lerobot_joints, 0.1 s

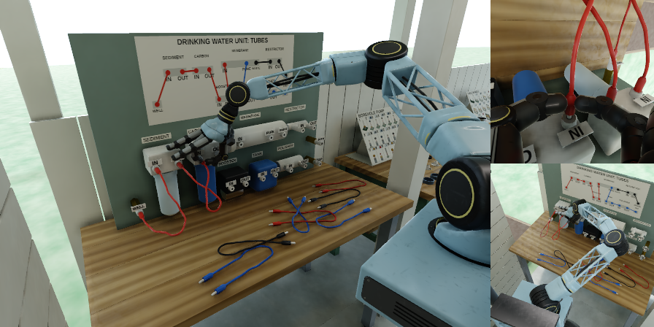R joints 43 67 80 98 -62 48 -31, 819 160 248, 27 43 -86, 12 88 47, 8, tips 0 -18 157, 30 119 162, 0 13 159, -30 124 157. Torso joints 535. Base. Camera 8 627 636, 71 -58 -39, -64 -76 -3
{"j1.pos": 43.0, "j2.pos": 66.5, "j3.pos": 80.2, "j4.pos": 97.9, "j5.pos": -62.5, "j6.pos": 48.0, "j7.pos": -31.2, "grip.pos": 5, "thumb_x.pos": 0.0, "thumb_y.pos": -18.5, "thumb_z.pos": 157.4, "index_x.pos": 30.3, "index_y.pos": 119.2, "index_z.pos": 161.9, "middle_x.pos": 0.0, "middle_y.pos": 12.8, "middle_z.pos": 159.1, "ring_x.pos": -30.3, "ring_y.pos": 124.5, "ring_z.pos": 157.2, "t1.pos": 534.9, "forward.pos": 0.0, "left.pos": 0.0, "turn_left.pos": 0.0}

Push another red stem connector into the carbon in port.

{"j1.pos": 42.5, "j2.pos": 67.2, "j3.pos": 80.5, "j4.pos": 96.4, "j5.pos": -62.5, "j6.pos": 49.0, "j7.pos": -32.1, "grip.pos": 0, "thumb_x.pos": 0.0, "thumb_y.pos": -7.5, "thumb_z.pos": 150.7, "index_x.pos": 30.3, "index_y.pos": 119.5, "index_z.pos": 161.8, "middle_x.pos": 0.0, "middle_y.pos": -5.5, "middle_z.pos": 147.7, "ring_x.pos": -30.3, "ring_y.pos": 126.5, "ring_z.pos": 155.1, "t1.pos": 533.8, "forward.pos": 0.0, "left.pos": 0.0, "turn_left.pos": 0.0}
